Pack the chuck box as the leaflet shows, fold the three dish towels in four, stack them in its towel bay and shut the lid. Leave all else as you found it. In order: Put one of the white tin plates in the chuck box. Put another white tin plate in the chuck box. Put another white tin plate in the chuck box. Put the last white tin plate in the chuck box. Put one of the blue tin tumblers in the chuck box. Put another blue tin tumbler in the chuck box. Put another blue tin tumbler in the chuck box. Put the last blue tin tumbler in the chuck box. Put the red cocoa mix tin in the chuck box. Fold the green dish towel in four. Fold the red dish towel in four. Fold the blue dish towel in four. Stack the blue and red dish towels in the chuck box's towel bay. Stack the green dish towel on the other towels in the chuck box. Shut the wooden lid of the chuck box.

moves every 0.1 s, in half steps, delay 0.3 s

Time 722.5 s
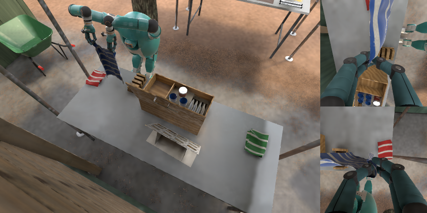C560 R353732534488596475406497535000t500498646i512504646m488503647e312701600 L399732512487598488541516590000t500503644i512498646m488496647e480689522

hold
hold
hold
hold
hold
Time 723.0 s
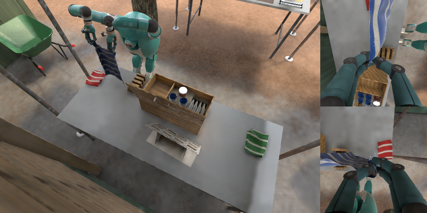C560 R353732534488596475406497535000t500498646i512504646m488503647e312701600 L399732512487598488541516590000t500503644i512498646m488496647e480689522

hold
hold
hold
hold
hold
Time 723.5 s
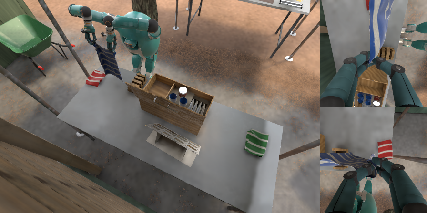C560 R353732534488596475406497535000t500498646i512504646m488503647e312701600 L399732512487598488541516590000t500503644i512498646m488496647e480689522

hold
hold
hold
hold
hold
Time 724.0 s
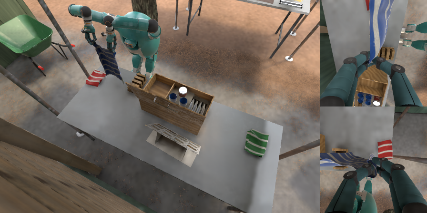C560 R353732534488596475406497535000t500498646i512504646m488503647e312701600 L399732512487598488541516590000t500503644i512498646m488496647e480689522

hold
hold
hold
R493500485498502501500 L495500504501486502500
R486500474494502501500 L492500510502474505500
R481500469494502501500 L489500514502470505500e494498501
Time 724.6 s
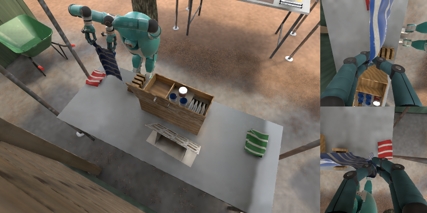C560 R353732534488596475406497535000t500498646i512504646m488503647e312701600 L399732512487598488541516590000t500503644i512498646m488496647e480689522

R481500467495502502500 L489500514502468505500e492504497
R482500466493502503500 L490500511502468505500e493502499
R483502468493502503500 L490500511502468505500
R484496470492502502500 L487498515503468507500e490498502
R484500470494502501500 L485500516505468506500e485504496
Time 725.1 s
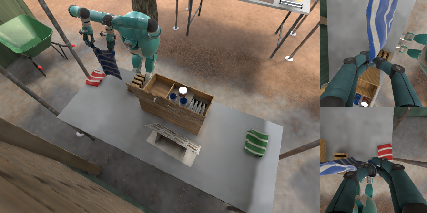C560 R349732527486595471407498536000t500498646i512504646m488503647e313702598 L397732514486598487520516597000t500503644i512498646m488496647e478689522

R483500468495502502500 L482500515505468506500
R482500466493502503500 L480500514503468507500
R483502468493502503500 L479502516502470505500
R483500468493502503500 L475500518504470505500
R485500467495502502500 L471498518505468506500e475498507
